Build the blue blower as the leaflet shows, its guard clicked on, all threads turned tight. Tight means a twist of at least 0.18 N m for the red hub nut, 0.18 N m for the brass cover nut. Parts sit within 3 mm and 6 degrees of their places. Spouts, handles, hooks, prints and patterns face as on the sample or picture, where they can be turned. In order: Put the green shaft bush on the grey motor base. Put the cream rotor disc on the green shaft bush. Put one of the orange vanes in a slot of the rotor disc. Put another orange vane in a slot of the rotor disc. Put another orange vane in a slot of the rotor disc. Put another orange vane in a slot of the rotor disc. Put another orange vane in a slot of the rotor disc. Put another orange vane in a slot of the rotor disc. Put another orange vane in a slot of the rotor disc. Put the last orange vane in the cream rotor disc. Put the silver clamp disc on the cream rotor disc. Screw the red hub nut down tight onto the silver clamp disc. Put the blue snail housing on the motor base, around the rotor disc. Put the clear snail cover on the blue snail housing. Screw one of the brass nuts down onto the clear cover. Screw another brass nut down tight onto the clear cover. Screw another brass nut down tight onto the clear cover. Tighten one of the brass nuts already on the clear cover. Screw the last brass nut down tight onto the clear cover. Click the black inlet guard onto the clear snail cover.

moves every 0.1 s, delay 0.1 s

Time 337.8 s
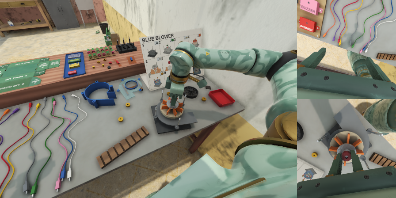C547 R529604338500600499469500405024e600548324 L378563264500600501585500553110e373533196 E469547

hold
hold
R500500500500498500510
R500500500500495500500
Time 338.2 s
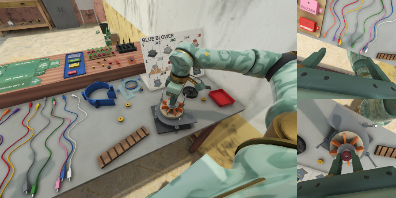C547 R529604338500600499452500412024e600549324 L378563264500600501585500553110e373533196 E469547

R500500500500483500500
R500499499500470500500
R500499500500458500500
R500499500500450500500
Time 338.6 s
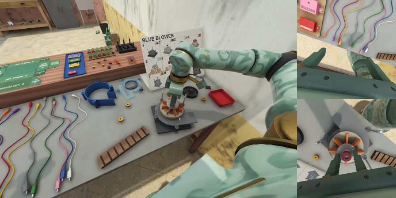C547 R529604338500600499475499403034e600549324 L378563264500600501585500553110e373533196 E469547

R500500500500447500500
R500500500500446500500
R501500499500447500500e501493500
R500499499500447500500
